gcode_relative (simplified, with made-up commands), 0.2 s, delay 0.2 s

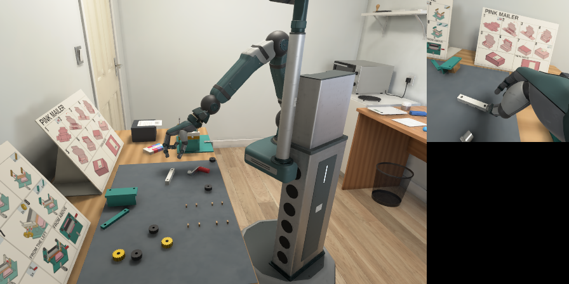R 155 542 76, -33 39 -86, 72 69 4, 17, tips 15 24 124, 15 69 126, 6 43 74. Base. Camera -671 995 527, 73 -56 -39, -61 -79 1

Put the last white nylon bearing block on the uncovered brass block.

G91 G1 X-10.9 Y11.5 Z-20.3 A-0.1 B-0.5 C1.5 S17.0
